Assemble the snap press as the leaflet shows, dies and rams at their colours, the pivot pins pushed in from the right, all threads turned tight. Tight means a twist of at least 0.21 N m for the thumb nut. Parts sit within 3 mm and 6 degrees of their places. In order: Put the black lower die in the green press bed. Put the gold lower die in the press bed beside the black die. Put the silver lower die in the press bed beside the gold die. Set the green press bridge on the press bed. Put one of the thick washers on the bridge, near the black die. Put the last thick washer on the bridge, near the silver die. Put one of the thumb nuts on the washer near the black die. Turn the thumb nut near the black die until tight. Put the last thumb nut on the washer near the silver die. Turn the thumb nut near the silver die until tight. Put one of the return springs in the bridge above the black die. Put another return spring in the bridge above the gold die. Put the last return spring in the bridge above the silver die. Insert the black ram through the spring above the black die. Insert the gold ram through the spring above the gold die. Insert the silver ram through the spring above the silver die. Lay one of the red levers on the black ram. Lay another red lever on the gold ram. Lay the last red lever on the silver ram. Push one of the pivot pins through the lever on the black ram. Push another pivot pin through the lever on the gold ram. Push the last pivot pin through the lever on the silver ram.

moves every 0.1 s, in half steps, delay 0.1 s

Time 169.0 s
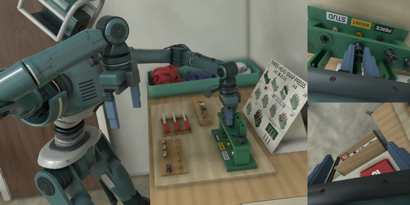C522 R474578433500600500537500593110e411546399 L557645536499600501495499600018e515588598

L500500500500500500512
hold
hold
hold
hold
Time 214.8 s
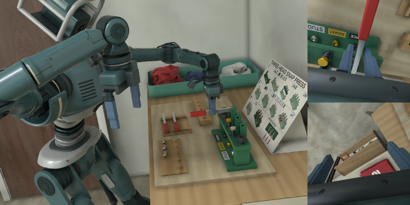C522 R474578433500600500537500593110e411546399 L543641553500600501495499600021e506589617

L493456510500494500500
L483452521500484500507
L467468539500462500500
L455496556500440500500e458482558
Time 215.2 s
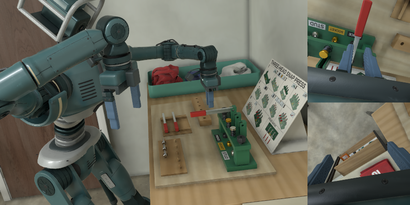C522 R474579433500600500537500593110e411546399 L540631557500600500481500598028e504586622

L446520566501430502500
L442530570501430502500
L439538574500434500500
L439542574500438500500
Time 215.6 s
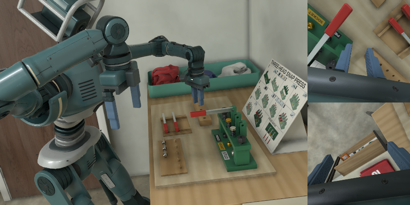C522 R474578433500600500537500593110e411546399 L529636570500600501440500580028e494583633

L440544576500436500500
L439544574501432502500
L438544576501428502500
L439544574500430500500
